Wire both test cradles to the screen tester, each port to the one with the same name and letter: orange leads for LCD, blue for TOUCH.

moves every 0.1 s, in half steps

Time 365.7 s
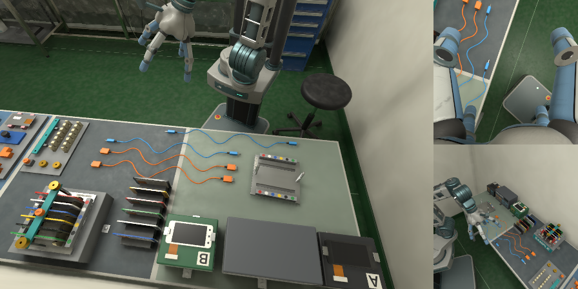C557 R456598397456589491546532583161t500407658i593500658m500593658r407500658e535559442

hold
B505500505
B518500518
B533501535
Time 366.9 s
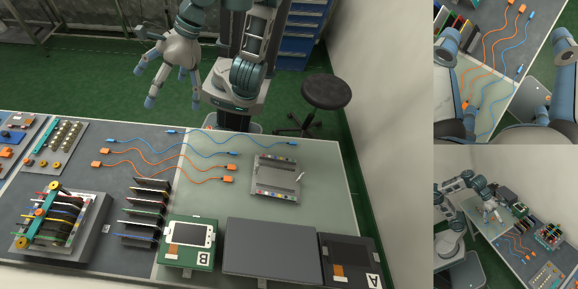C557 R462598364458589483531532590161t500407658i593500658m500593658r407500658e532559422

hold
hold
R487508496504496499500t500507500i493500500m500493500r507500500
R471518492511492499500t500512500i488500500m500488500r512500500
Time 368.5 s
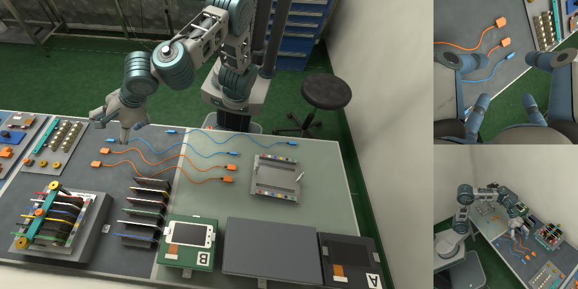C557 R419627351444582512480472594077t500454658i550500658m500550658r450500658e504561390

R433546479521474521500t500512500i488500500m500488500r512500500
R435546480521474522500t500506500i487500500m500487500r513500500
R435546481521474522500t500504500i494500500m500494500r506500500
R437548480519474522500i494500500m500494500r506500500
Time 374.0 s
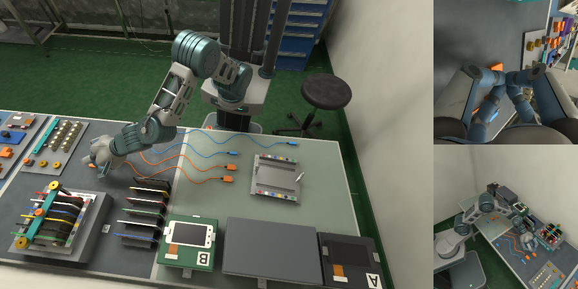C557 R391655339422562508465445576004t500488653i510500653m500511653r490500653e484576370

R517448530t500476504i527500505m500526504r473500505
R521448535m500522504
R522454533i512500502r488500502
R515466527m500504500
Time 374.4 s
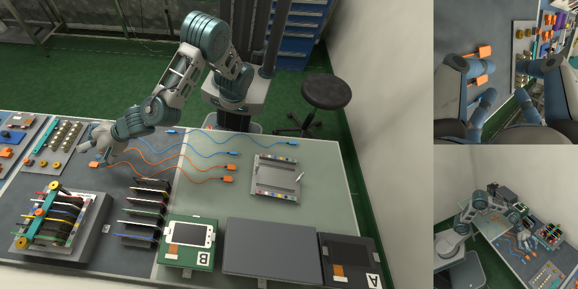C557 R395645345422562508464445576051t500465657i535500657m500535657r465500658e490569378

R511476520i501500500m500501500r499500500
R506488510
R503496503
R500498500
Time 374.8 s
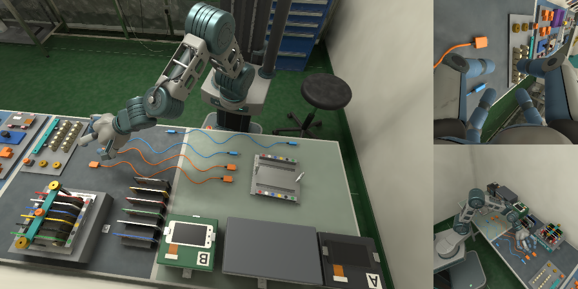C557 R396642348422562509464445575053t500464657i536500657m500536657r465500658e493566380

hold
hold
hold
R495512496501502498500
R491522493501506498500
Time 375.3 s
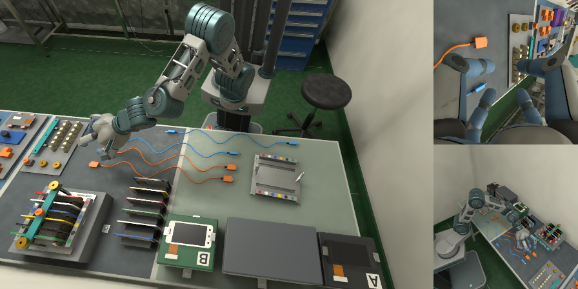C557 R396642348422562509465445576053t500464657i536500657m500536657r465500658e492567380

R490524493500506500500
R493518496500504500500
R496508499
R498502499500502500500
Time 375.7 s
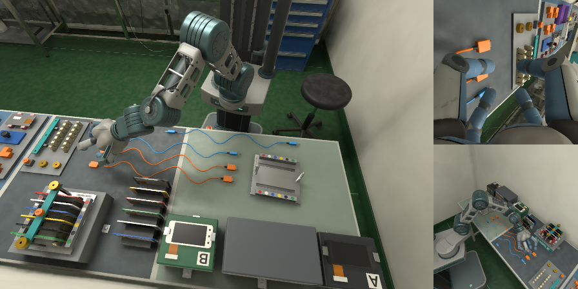C557 R395646347423563512467445577053t500464657i536500657m500536657r465500658e489569376

hold
R500500500
R502500501
R513500498
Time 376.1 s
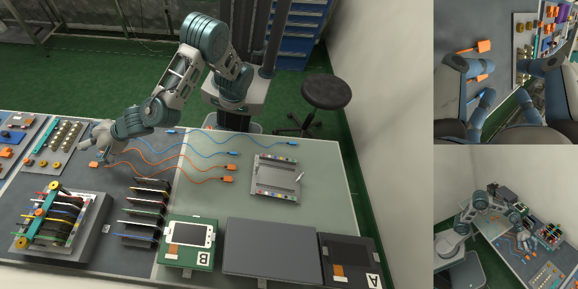C557 R395646347423562512468445577053t500464657i536500657m500536657r465500658e489570376

R523500494
R524500494
R520500495
R511500497502500501500
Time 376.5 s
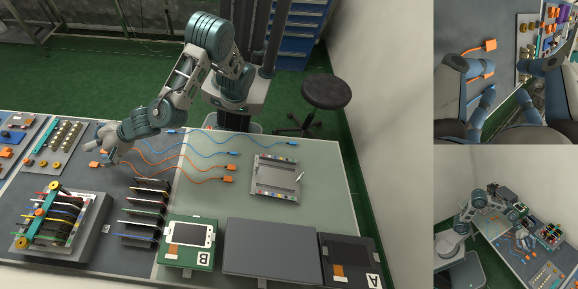C557 R399646346423562512468445577053t500464657i536500657m500536657r465500658e492569376

R504500499
hold
hold
R487510494
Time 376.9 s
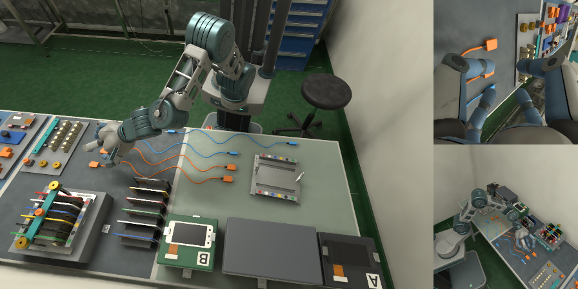C557 R400646346423562513468444576053t500464657i536500657m500536657r464500658e493569376

R473520486498498499500
R462528481
R460532480
R458536478
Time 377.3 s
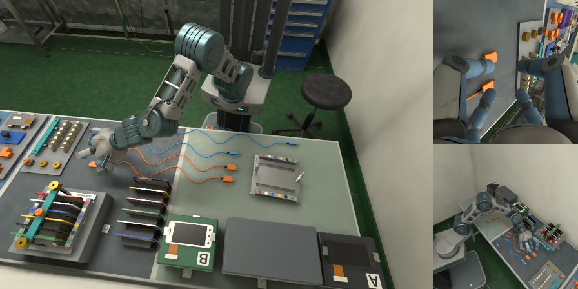C557 R392652342423562512467445577053t500464657i536500657m500536657r464500658e486574372

R460538478499498502500
R471532486
R482524491
R491516495
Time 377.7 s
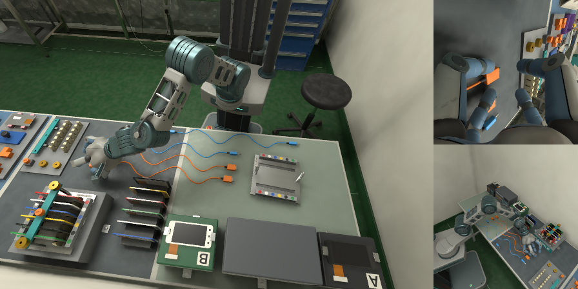C557 R386659339422562511467445576053t500464657i536500657m500536657r464500658e480579367

R497510497
R500504500
R500502500
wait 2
R499504502t500511500i488500500m500488500r512500500
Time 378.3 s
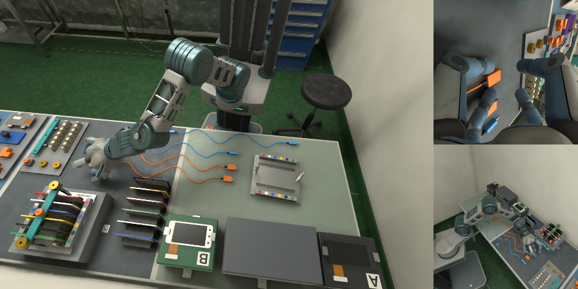C557 R386660339422562511467445576052t500464657i536500657m500536657r465500657e479580367

R499508502
R499510502t500511500i488500500m500488500r512500500
R500510500t500509500i487500500m500488500r509500500
Rt500504498i494500497m500494497r507500497
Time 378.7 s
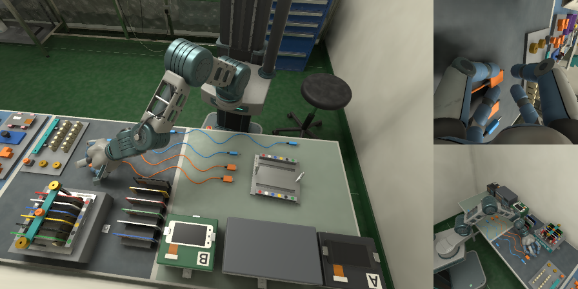C557 R386661339422562511467445576030t500474658i522500658m500523658r475500658e479581367

Rt500512493i483500490m500484490r520500489
R498504499t500521488i475500482m500475482r532500480
R498496499t500522488i476500483m500476483r534500479
R500480500i484500489m500484489r532500480
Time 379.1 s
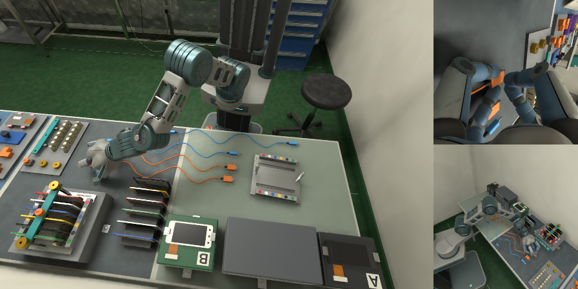C557 R386661339422562511467445576015t500476656i509500650m500510650r476500657e479581367

R500468500
R500464500
R498468499
R499480502
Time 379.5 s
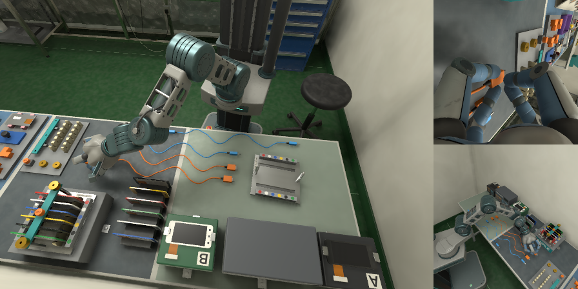C557 R386654339422562511467445576015t500476656i509500650m500509650r476500657e480578369

hold
hold
hold
R502476499
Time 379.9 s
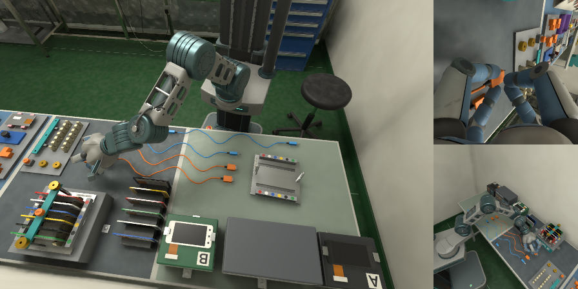C557 R386653339422562511467445576015t500476656i509500650m500509650r476500657e481577369

R512454495500498500500
R539448488498490499500
R566458481501480498500
R581472477500470500500
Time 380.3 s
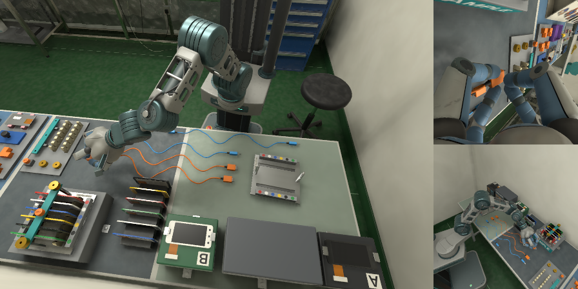C557 R396643336422562503459445573015t500476656i509500650m500509650r476500657e488571374

R584486476500464500500
R584494476501462498500
R586496476501462498500
R586496476501462498500
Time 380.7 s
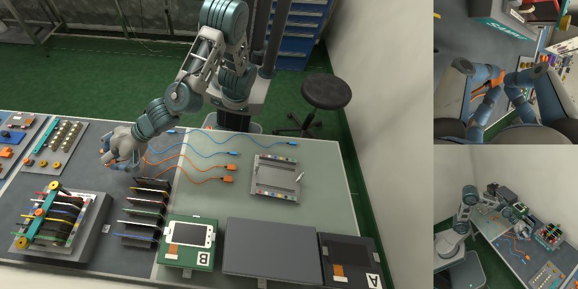C557 R416641329425562478438445556015t500476656i509500650m500509650r476500657e504562387

R584496476501462498500
R584496476501462498500
R584496476500462500500
R584494476500462500500
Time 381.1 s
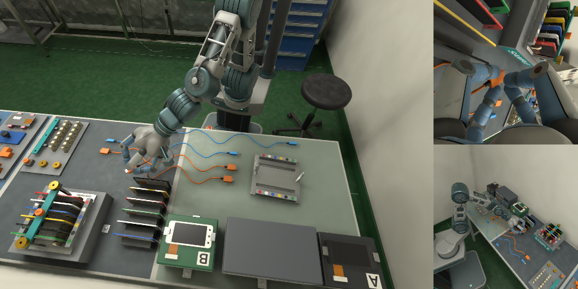C557 R433641324433562460426445539015t500476656i509500650m500509650r476500657e510559395

R584494476501460498500
R582496473501460498500
R582496473501462498500
R584496474502462501500
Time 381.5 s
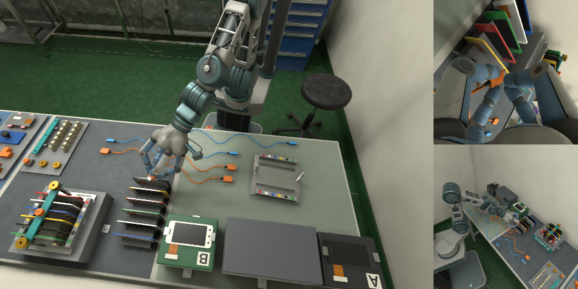C557 R451640318447563443418445516015t500476656i509500650m500509650r476500657e516557404

R584494476502460501500
R582494475501460498500
R580496473501462498500
R580496473501462498500
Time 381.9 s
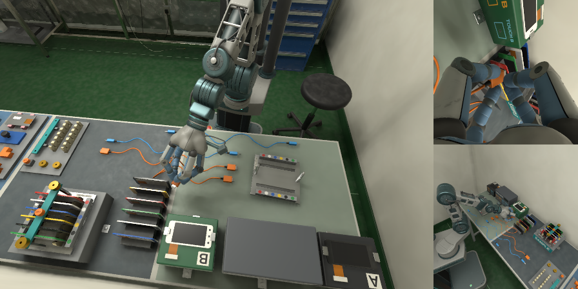C557 R469639313465563431417445492015t500476656i509500650m500509650r476500657e519557411

R582496473500460500500t500520489r533500479e507500512
R582500473500460500500
R579510472501462498500
R559526475501470498500
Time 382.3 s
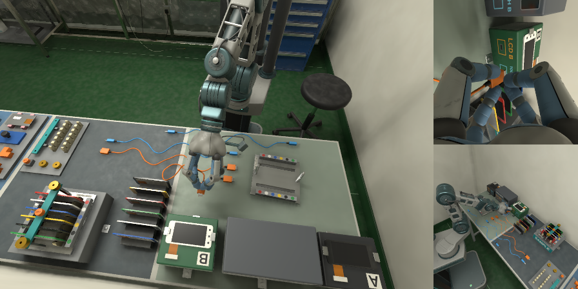C557 R487640307485564424423445469015t500476656i509500650m500509650r477500657e519557412

R535540479500480500500
R517540484500488500500t500522489m500484490
R505532491
R501516498
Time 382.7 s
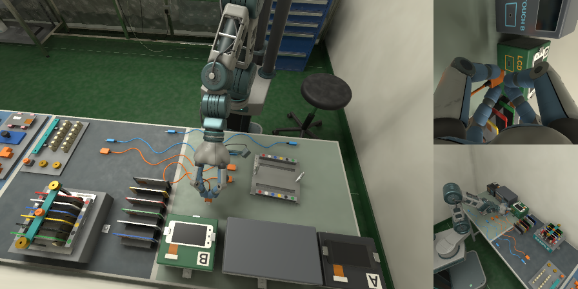C557 R491647304491564423425445463015t500476656i509500650m500509650r476500657e514557404

hold
hold
hold
R496510491499500498500
R495520482499500496500
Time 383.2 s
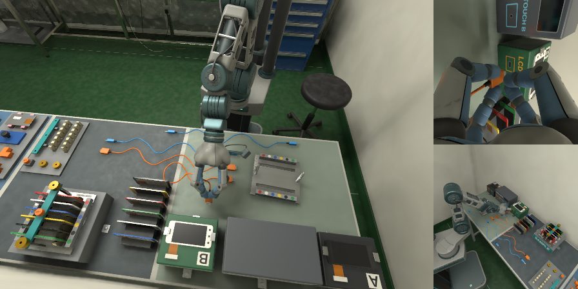C557 R491648304491563423425445463015t500476656i509500650m500509650r476500657e513557403

R494524476499500496500
R496518476499500496500
R497514481
R496508484499500498500
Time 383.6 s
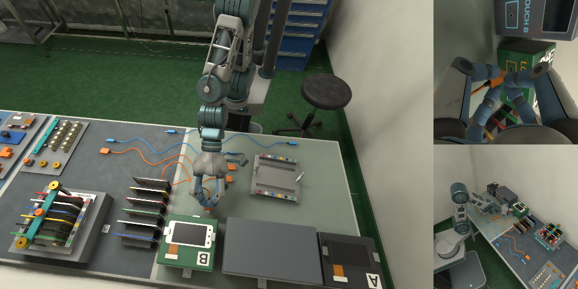C557 R490652299493563423423447463015t500476656i509500650m500509650r476500657e510558395

R498504487
R498500487
R499498487
R499500487
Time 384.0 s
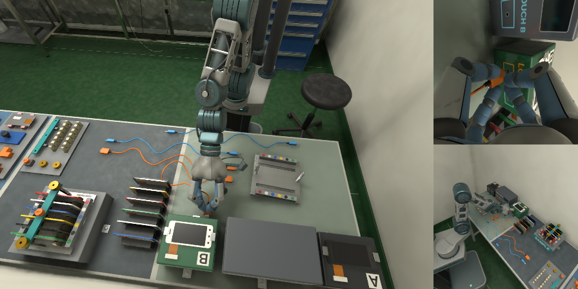C557 R489653296494563423423448464015t500476656i509500650m500509650r476500657e509559393

R499500489
R498500491
R499500496
R501500498
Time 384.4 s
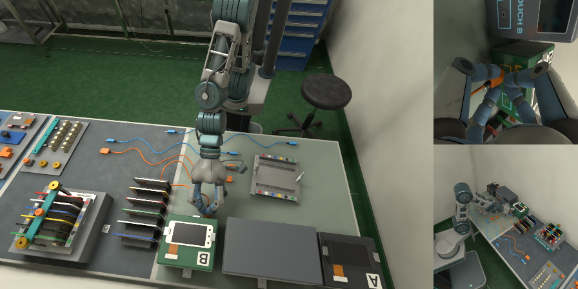C557 R489653294494563423423448464015t500476656i509500650m500509650r476500657e508559391

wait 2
Rt500526486i479500485m500479485r539500474
R501500498501500502500t500535476i467500470m500467470r550500456
R501500496501500504500t500537475i466500468m500466468r552500454
R502500494500500506500i466500467m500466467r552500453
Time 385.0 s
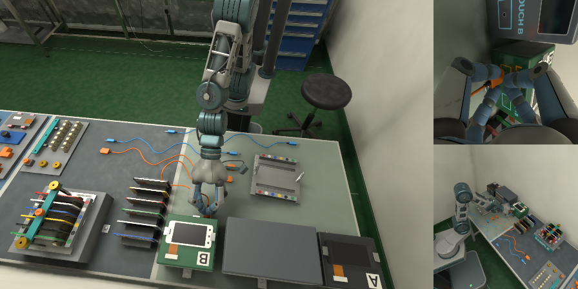C557 R489653294493564423424447463013t500477655i508500649m500509650r477500657e509560391

R500500492500500508500t500536475
R499500487500500508500
R499500483
R498502479498500499500
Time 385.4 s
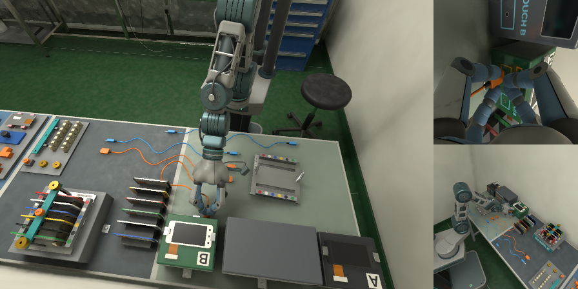C557 R490653293490564424426444463012t500477655i508500649m500508649r476500657e510560391

R498500477
R497500474
hold
hold
R497500474
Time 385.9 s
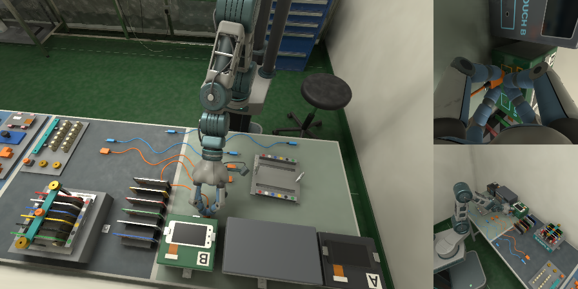C557 R489653293491565425426445462012t500478654i508500649m500508649r476500657e510560390

R497500472
R498500470
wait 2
R497500468
R497500466
R497500466
